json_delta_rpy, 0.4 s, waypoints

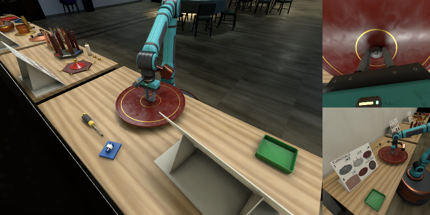R 397 241 65, 0 0 -100, 34 -94 0, 35. Base. Camera 775 813 603, -46 -58 -67, -77 64 -2

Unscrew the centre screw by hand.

{"arm": {"position": {"x": 0.0, "y": 0.0, "z": -2.0}, "rotation": {"roll": -0.1, "pitch": 0.0, "yaw": 0.2}, "grip": 0.27}, "base": {"forward": -1.0, "left": -0.1, "turn_left": 0.0}}
